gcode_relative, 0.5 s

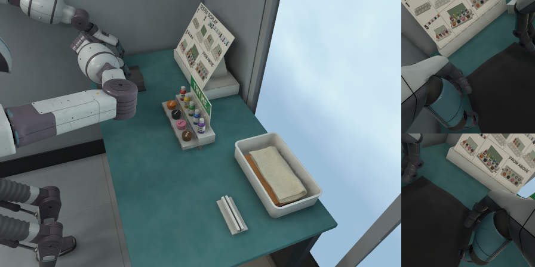R 548 418 74, 0 1 -100, 100 3 0, 44, tips 21 26 153, 30 90 155, 6 90 155. L 559 619 78, 0 0 -100, -99 14 0, 43, tips 21 -27 153, 30 -90 154, 6 -90 155. Base. Camera 461 -903 968, 28 65 -70, 93 -36 4

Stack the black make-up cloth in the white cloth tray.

T1 G91 G1 X0.2 Y-0.3 Z-25.1 A0.0 B0.0 C0.0 S43.7
T2 G91 G1 X1.7 Y0.3 Z-26.9 A0.0 B0.0 C0.0 S43.0
